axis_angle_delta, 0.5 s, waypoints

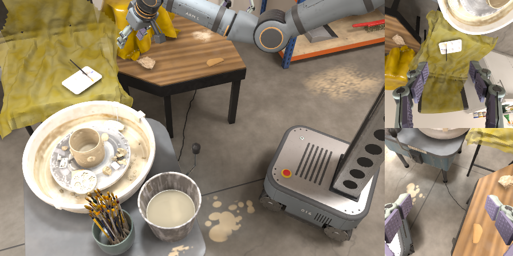R 569 -83 359, 28 69 -67, 92 -39 -1, 106. L 717 374 498, 48 -3 -88, 28 95 12, 64. Camera 106 1107 1231, 29 -55 -78, -88 -47 0

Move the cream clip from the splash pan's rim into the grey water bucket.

right position: 0.0 0.0 -13.5; rotation: 0.49 -0.86 -0.14 0.1
left position: -0.1 0.0 -13.5
